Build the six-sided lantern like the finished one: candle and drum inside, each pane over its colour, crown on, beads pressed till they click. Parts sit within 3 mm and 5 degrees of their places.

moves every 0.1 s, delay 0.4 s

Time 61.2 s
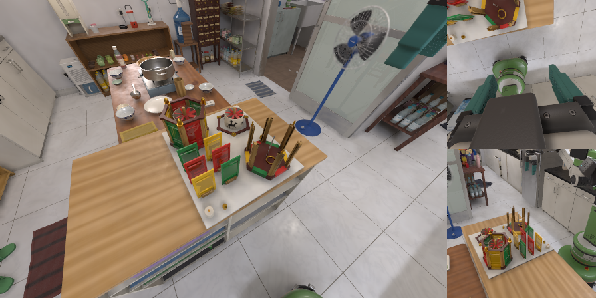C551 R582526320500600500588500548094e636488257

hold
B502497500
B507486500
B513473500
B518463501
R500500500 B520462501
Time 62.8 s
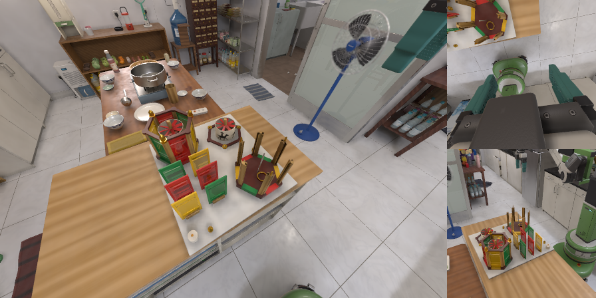C551 R582526320500600500588500548094e636489257

R471519490500497500460
R460526488500494500500
R452531488500490500466e489502527
R449531490500487500500e486503533
R448531491500484501500e481506539
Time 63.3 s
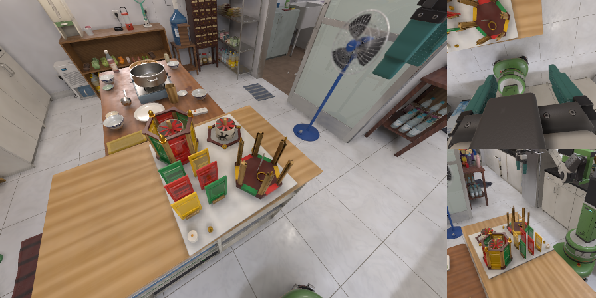C551 R577529318500600500587500549089e636489258

R448531493500482501500e477509543
R448531493500481501500e472510545
R447531493500480500500
R448531492500480500500
R448531491500481501500
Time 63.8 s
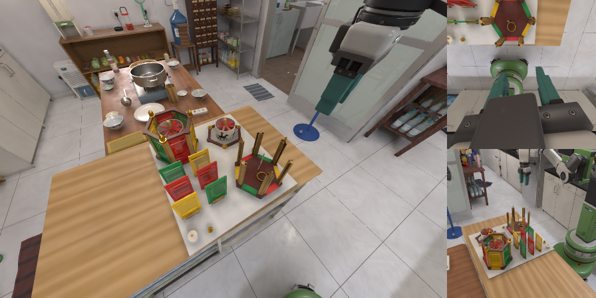C551 R549547313500600500572500570050e627492278

R449531489500481501500
R450532487500481501500e453516537
R452532484500481501500
R453532481501481501500
R455533477501481500500
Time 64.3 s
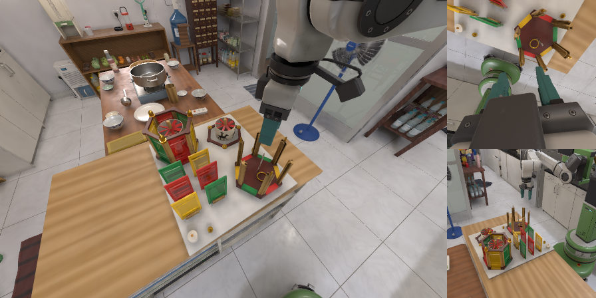C551 R521564308500600500543500590050e607499302

R457534473500481500500
R460534469500481501500e448522517
R463533466500481501500
R466533463500483500500
R469533461500485500500
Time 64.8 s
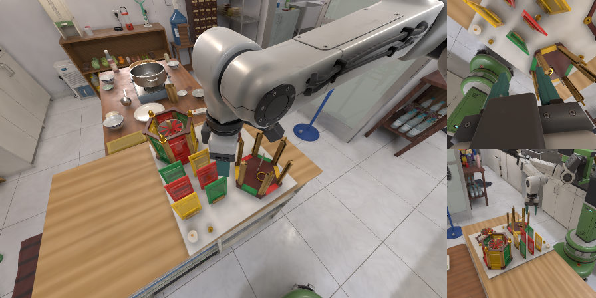C551 R496582298501600500509500600050e579511318

R473531461500489501500
R477528464500493501500
R482523472500496501500e465518496
R488520481
R495521490
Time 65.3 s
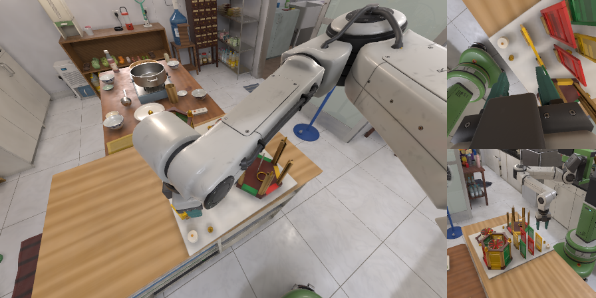C551 R479599278500600500480500598050e551524322

R499525497500500500500
R500521500
R500515500
R500507500
hold
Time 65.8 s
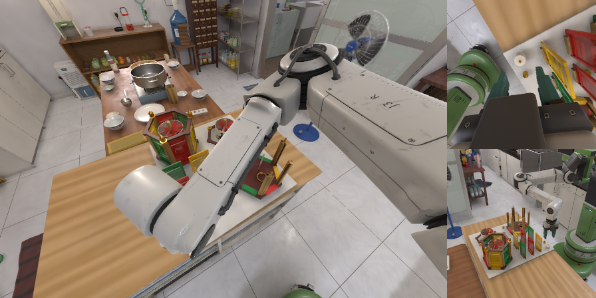C551 R473613269500600500476500597050e540535320

hold
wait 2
R501507499
R501515498
R501526497e497515498
R500533497
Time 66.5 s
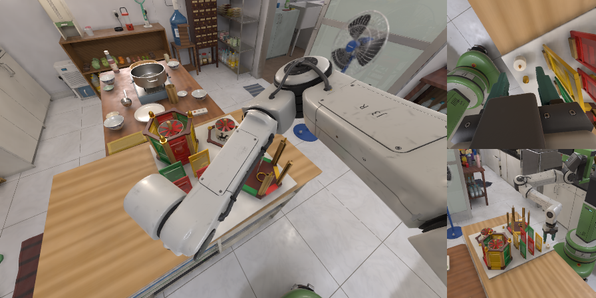C551 R473617269500600500476500597050e540538320

R501532498
R501525498
R500517499
R500510500
R500504500
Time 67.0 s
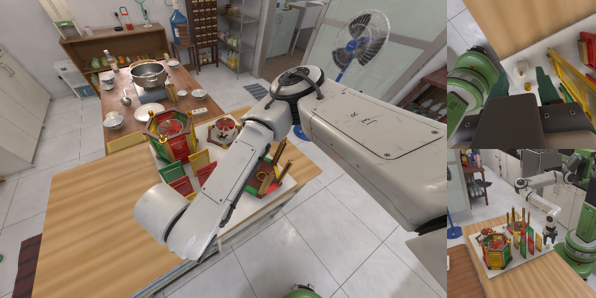C551 R473628268500600500476500597050e539545319

hold
hold
hold
R500499500500500500473
hold
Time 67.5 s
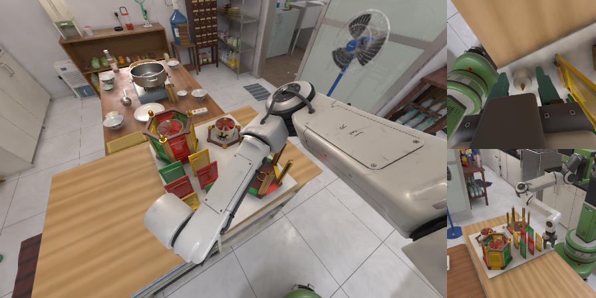C551 R473635268500600500476500597050e539549318

hold
hold
hold
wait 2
R500500500500500500492
R500495500
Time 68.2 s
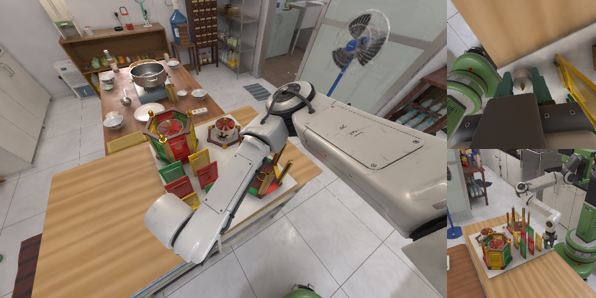C551 R473634268500600500476500597031e539549318

R500486500
R502472503500497500500
R506457508500492500500e507462508
R511449515500484500500
R516450522500475500500
R521456528500469499500
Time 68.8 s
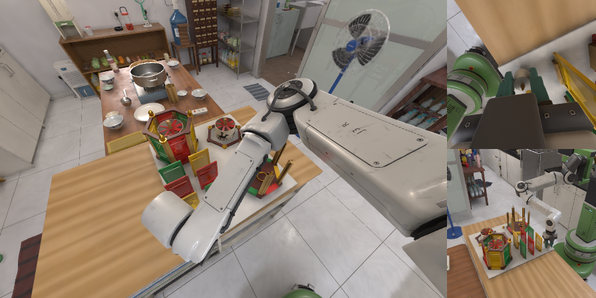C551 R474629268500600500475500597030e539545319

R524462532500467499500
R527466534500466500500
R530470535500465500500
R533474535500465500500
R535477535500465500500e549470486
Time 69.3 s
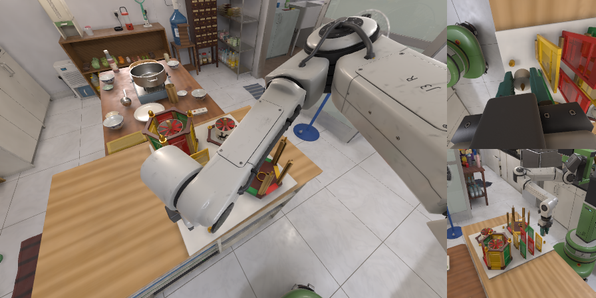C551 R483604281500600500435500576030e554520322

R538479533500465500500
R541481531500465499500
R544484529501465499500
R546486526501465500500
R549489524500466500500e549490471
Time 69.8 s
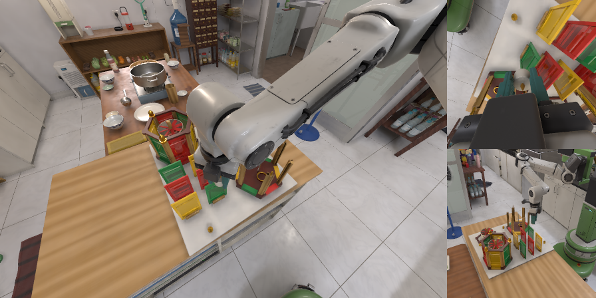C551 R501591299499600500403499523030e581504316

R550492522500469500500e546492469
R548497519500477500500e540496470
R542501516500485500500
R530505511500492499500
R516509505
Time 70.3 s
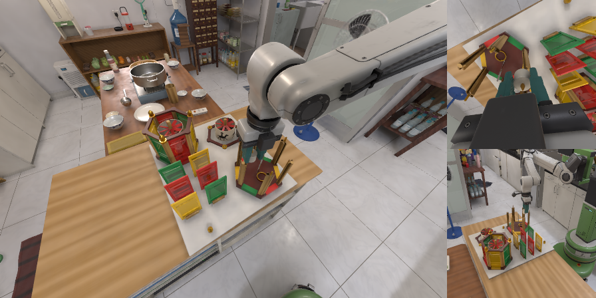C551 R526584312499600500407499463030e607498301

R506509502
hold
hold
hold
R500508500
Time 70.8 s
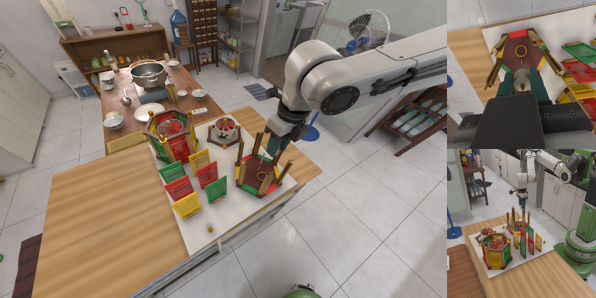C551 R539587317500600500413500450030e617500294

R500519501
R499533501
R499543501e498531511
R500548500e498535510
R500548500e499537508
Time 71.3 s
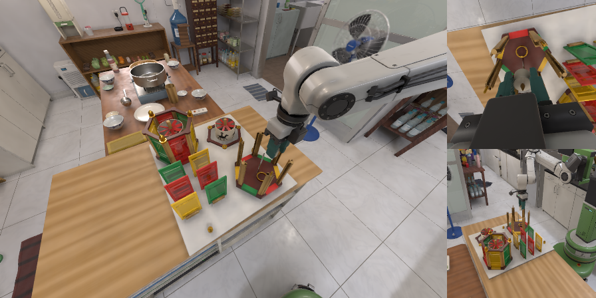C551 R539591318500600500413500450030e617503295

R500547499e499538506
R500543500e497534505
R500533500
R500522500
R500515500
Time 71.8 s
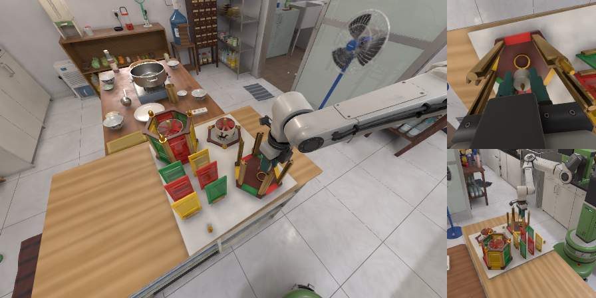C551 R539613318500600499413500450030e616518300

R500511499
R500509500
R501508500
R500504500
R500502500
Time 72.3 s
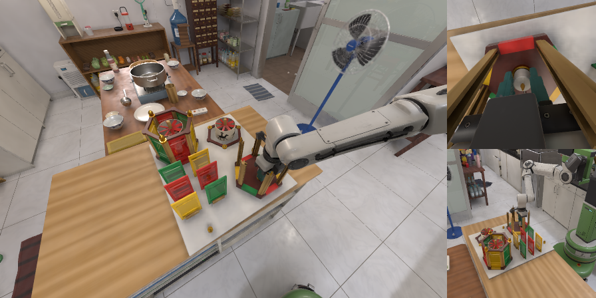C551 R539627318500600500413500450030e615530301

R500501500
hold
hold
R500500500
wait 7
R500500500500500500510
hold
hold
hold
hold
hold
R500497500
R500490500
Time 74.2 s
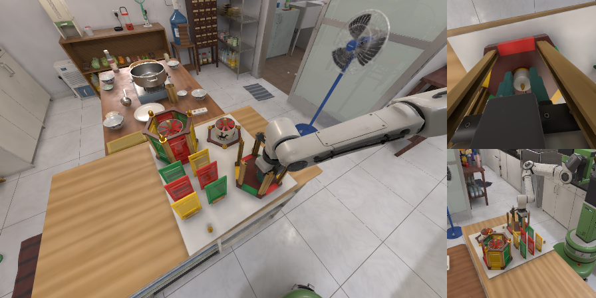C551 R539629318500600500413500450033e614532301

R500479500
R501461500
R501446500
R500440500
R499442500
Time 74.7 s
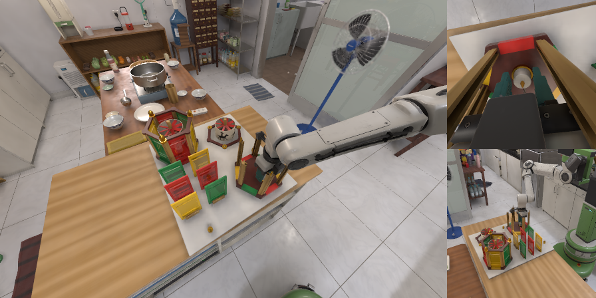C551 R539624318500600500413500450040e615529301

R497451504
R493461512500502500500
R485473530500506500500e483483509
R477483544499510500500e471492520
R471493553499514500500e464502527
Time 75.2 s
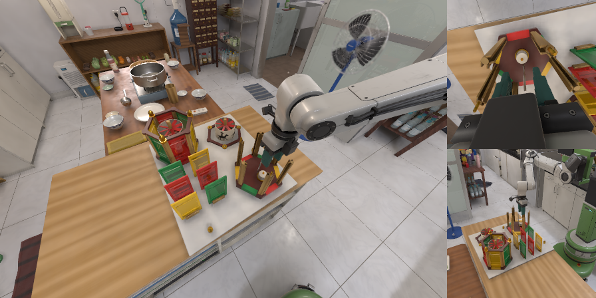C551 R539596319500600500414500450040e616507297

R470500556500517500500e462510528
R470505556501518500500e460514527
R471508556501518500500e458516525
R471511555501518500500e456519523
R471514555501518500500e453523521
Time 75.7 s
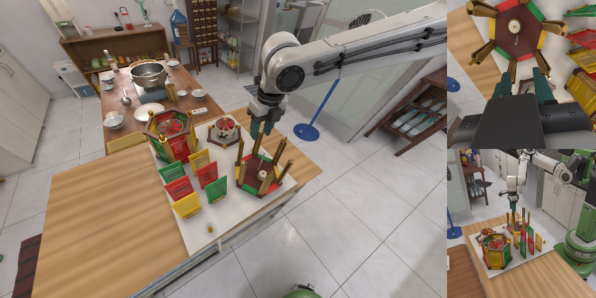C551 R527588341500600499405500468040e602504307

R472517554501518499500e448525519
R473519552501516499500e447525514
R477519545501511500500e450524510
R483519535501507500500
R490516522
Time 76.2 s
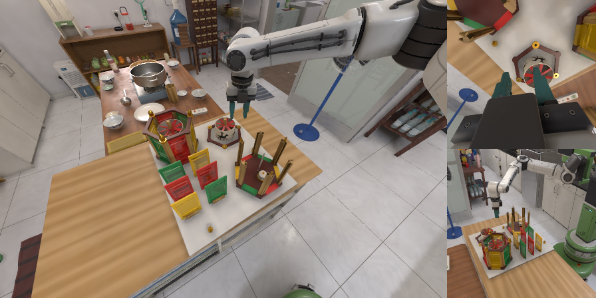C551 R511594370500600499400500501040e577515319

R495513511502501499500
R499507505
R500503502501500500500
hold
hold
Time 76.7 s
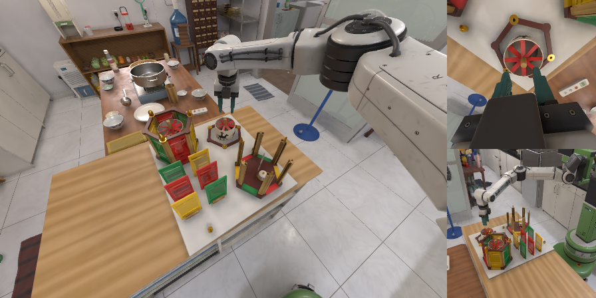C551 R503602386500600499401500513040e558525322

R499509498
R498520497
R498530497
R499531498e493516500
R499525499
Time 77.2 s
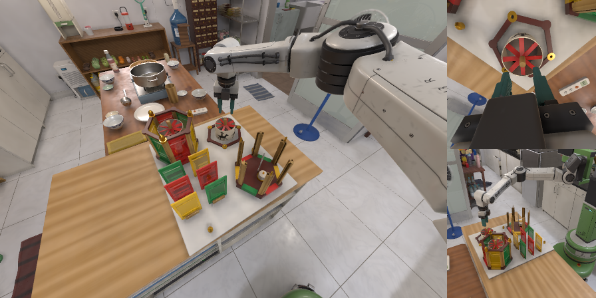C551 R503604386500600500401500513040e558526322

R500515500
R500507500
hold
hold
hold
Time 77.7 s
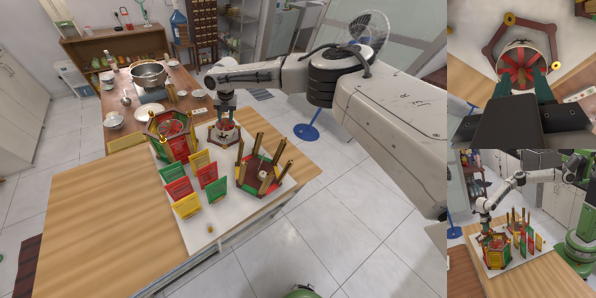C551 R502618385500600500401500513040e555534322

hold
hold
R500500500500500500468
hold
hold
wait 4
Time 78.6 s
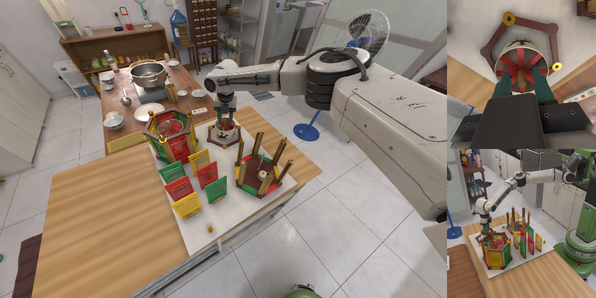C551 R502619385500600500401500513037e555535322

hold
R500495499
R500486499
R501472500
R500456500
R502446497
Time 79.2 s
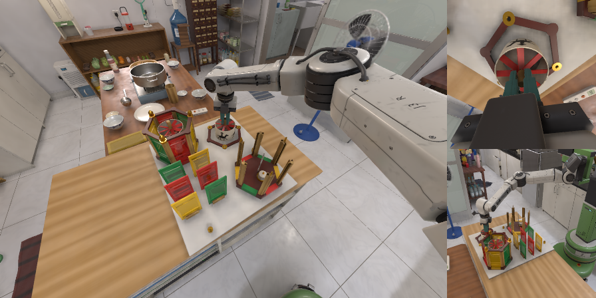C551 R502618385500600500401500513013e555534322

R505441492e515461499
R509444483e524457495
R514449474e532459492
R519457465e540463488
R523464458e543465484
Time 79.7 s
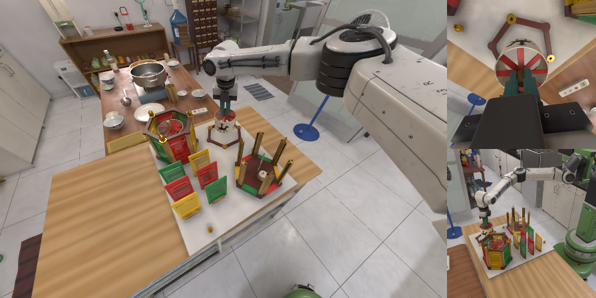C551 R502601385500600501401500513013e559525322

R526471452e545469481
R527478449e545474478
R528485447e547490479
R528491446
R529495447
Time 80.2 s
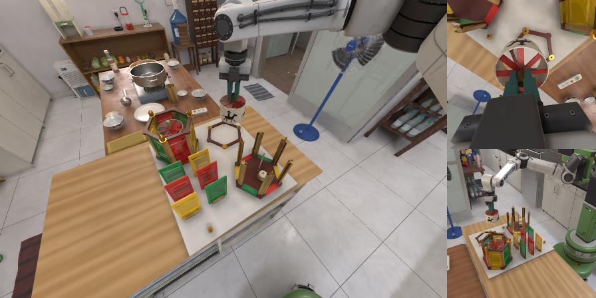C551 R512574368500600501401500512013e582501315

R528500447e543508477
R526505451
R521510460
R514512472
R507513485
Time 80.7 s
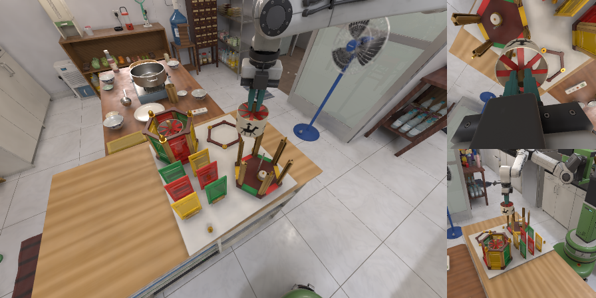C551 R526568340500600501401500512013e606498302

R502510494
R500505499
R500501500
hold
hold
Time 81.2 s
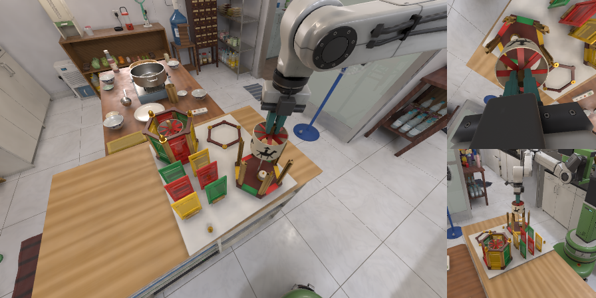C551 R534573325500600501401500513013e615501297

R501509501
R501521501
R501532501e499518506
R501536501e499520506
R501531501e499518505
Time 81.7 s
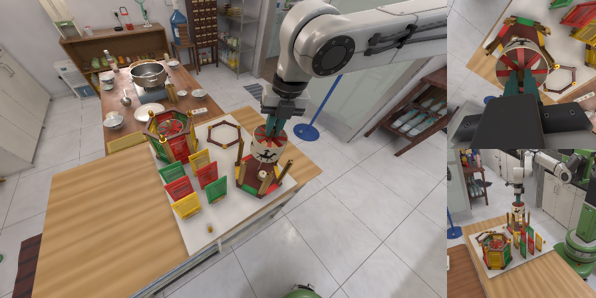C551 R535576325500600500401500513013e615503297

R500522500
R500517500
R500515500
R500514500
R500511500
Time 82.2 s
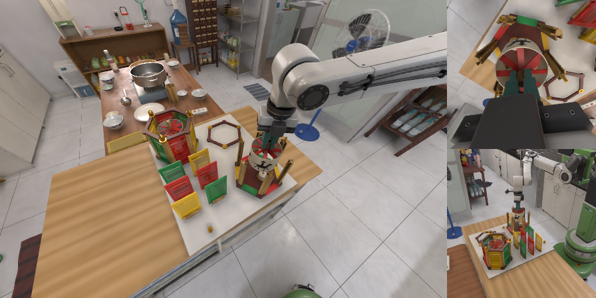C551 R535592325500600500401500513013e615512300

R500506500
hold
hold
R500500500500500500510
hold
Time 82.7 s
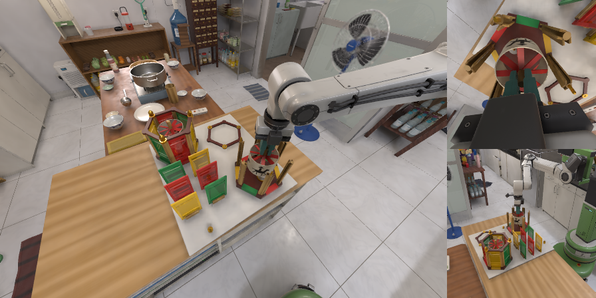C551 R535598325500600500401500513013e614517301

hold
hold
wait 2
R500498500
R500490500
R501480500
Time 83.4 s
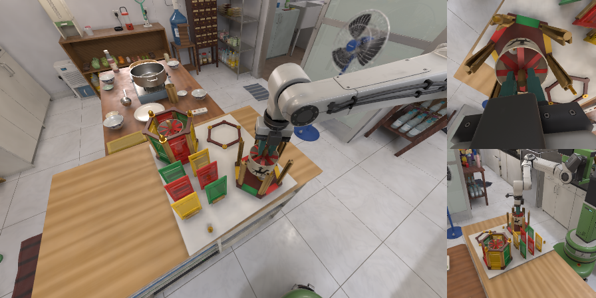C551 R535598325500600500401500513023e614517301

R501469500
R498464499500501500500e499474495
R489470497500503500500
R478482495500507500500
R464496492499517500500
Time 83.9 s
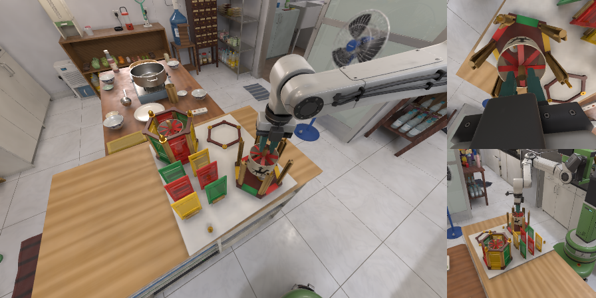C551 R535591325500600501401500513023e615512299

R453506489499527500500e461500527
R447512488500533500500
R447515488500535500500
R448517488500535501500
R451518489500533501500e452512519
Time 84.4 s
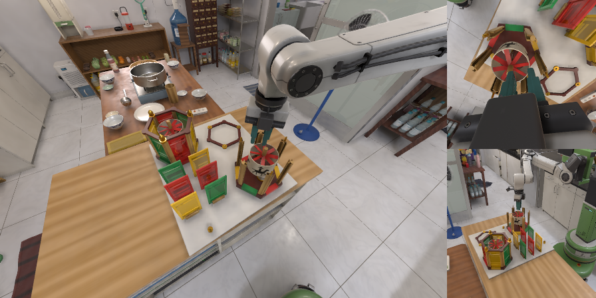C551 R521583322500600500407500536023e604506306

R457516490500527500500
R464514492500519500500
R474510494500510500500
R484506496500504501500
R492503498
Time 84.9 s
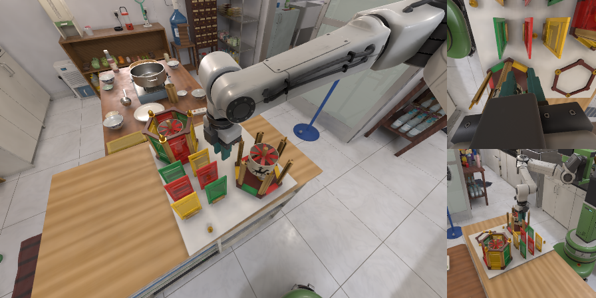C551 R494592316500600500442500582023e578512318

hold
R500499500
hold
hold
hold
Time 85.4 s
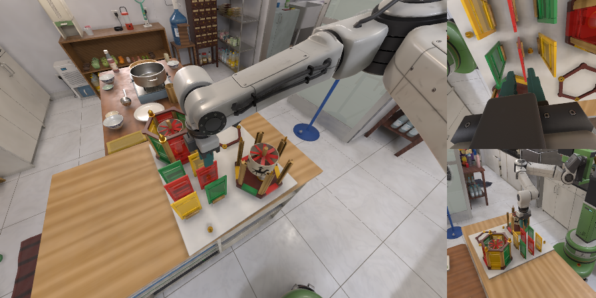C551 R486595315500600500450500587023e570516320

hold
R499500500 B500499500
R498500499 B500498500
R497500499 B499497500
R495499498 B499495500
R494499498 B499494500
R494500498 B499494500
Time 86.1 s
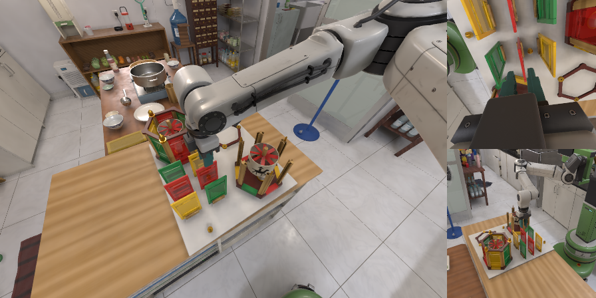C551 R486595314500600500450500587023e570516320

R493500497 B499493500
R491499496 B498492500
R490500497 B498490500
R490500496 B498489500
R489500497e488498501 B498489500
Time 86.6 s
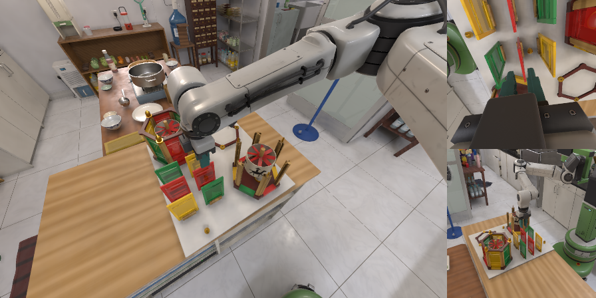C551 R483595313500600500450500587023e567516321

R488499495 B498489500
R487499495 B498488500
R487500495 B497486500
R486500495 B497486500
R486500494 B497486500
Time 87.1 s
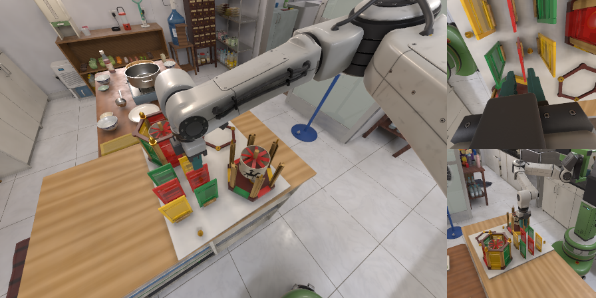C551 R477596311500600500450500587023e561517322

R484500495 B497485500
R485499495 B497484500
R485499495 B497484500
R484500494e481497498 B497484500
R483500494e482498498 B497484500
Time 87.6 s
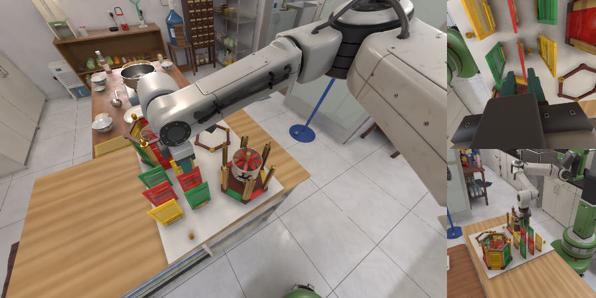C551 R469596309500600500450500587023e553518322

R483499494 B497483500
R483499494 B497483500
R484499495 B497484500
R484500495 B497484500
R484500494 B497484500
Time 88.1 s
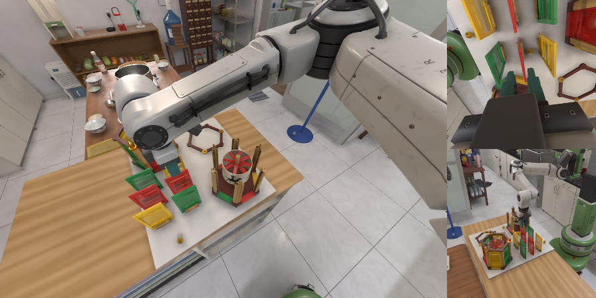C551 R462595306500600500450500587023e545517321

R484500494 B497484500
R484500494 B497484500
R485499495 B497484500
R485499495e483497495 B497485500
R485500494e483498495 B498486500
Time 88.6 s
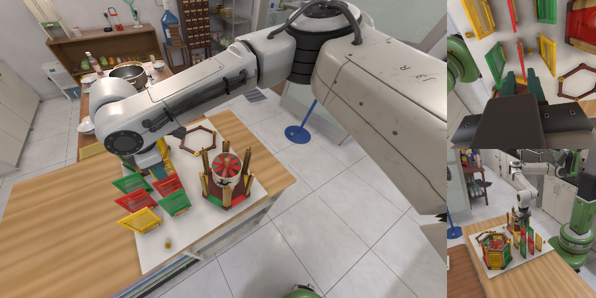C551 R452595303500600500450500587023e535519320

R486500495 B498486500
R487500496 B498487500
R488499495 B497488500
R488499495 B497488500
R490499496 B498489500
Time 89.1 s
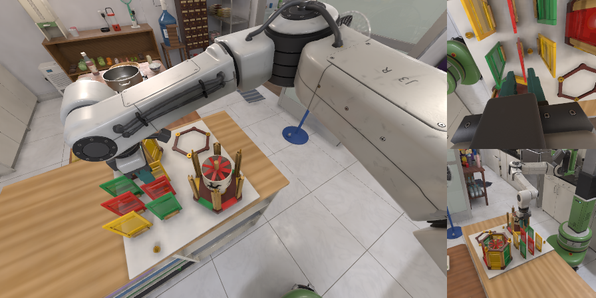C551 R444595300500600500450500587023e527520317

R490500497 B499490499
R490500497 B499491500
R492499497 B498492500
R493499497 B498493500
R494500498 B499494500
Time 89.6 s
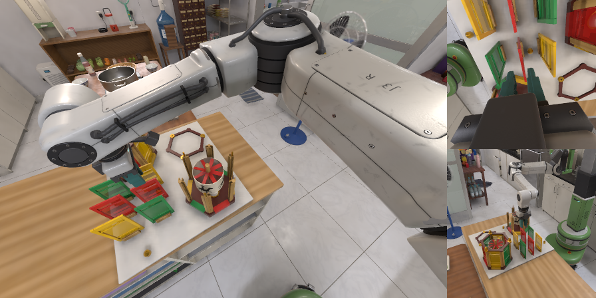C551 R438595298500600499450500587023e521521315

R495500498 B499495500
R496500498 B499496500
R497499498 B499497500
B500498500
hold
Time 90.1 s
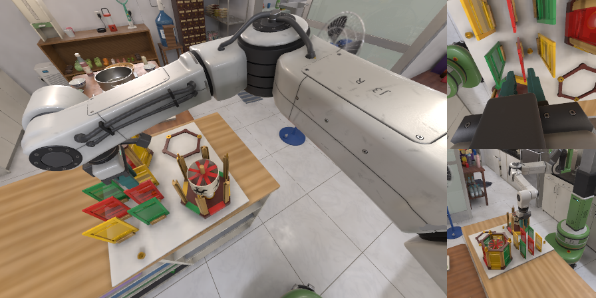C551 R434596297500600500450500587023e518522314

hold
hold
R500506499
R500514498
R500523498
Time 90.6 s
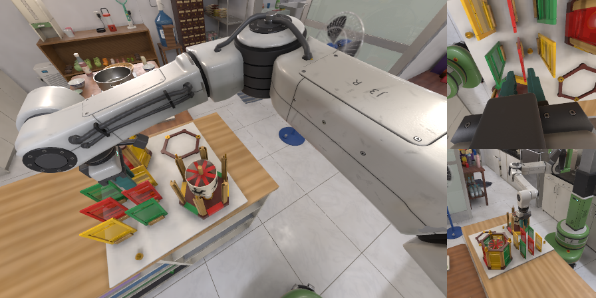C551 R434595297500600500450500587023e517522314

R500526500
R500522500
R500513500
R501506499
hold
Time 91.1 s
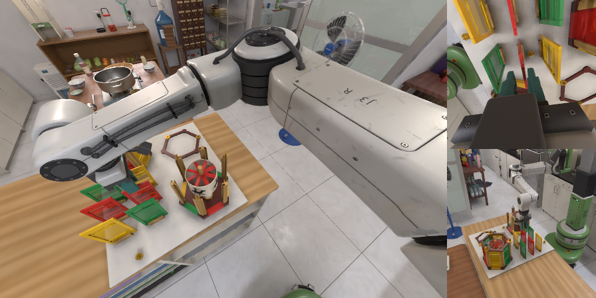C551 R433604296500600499450500587023e516527313

hold
hold
hold
R500499500500500500477
hold
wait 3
